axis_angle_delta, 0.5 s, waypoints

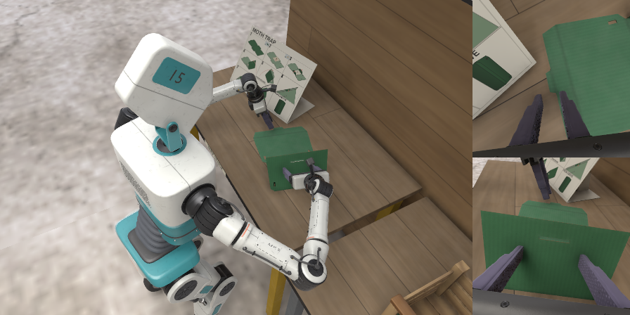R 528 -137 81, 39 72 -57, 88 -48 0, 100. L 647 160 36, 32 -22 -92, -56 -83 1, 31. Base. Camera -267 -747 1284, 40 51 -76, 78 -63 -1

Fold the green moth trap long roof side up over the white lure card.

right position: 0.0 0.0 0.0
left position: 0.8 1.8 -2.3; rotation: 0.16 0.07 0.98 5.2
base: 0.0 0.0 0.0
